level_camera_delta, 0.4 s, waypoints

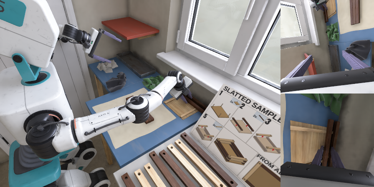R 290 655 743, 47 83 29, 70 -56 44, 31. L -162 405 897, 70 57 43, -49 82 -30, 128. Base. Camera 1452, 0 63 77, 100 1 0

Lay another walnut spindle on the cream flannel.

R506512504 L500500500 B500500500
